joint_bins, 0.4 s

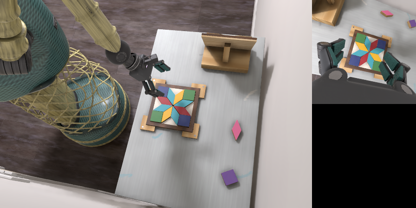R joints 154 -5 -25 137 -35 16 -132, 588 -426 157, 49 -25 -84, -46 -89 0, 101. Torso joints 596. Camera 600 -919 1077, -6 41 -91, 96 -24 -17

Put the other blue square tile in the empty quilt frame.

143 137 128 124 116 110 129 255 128
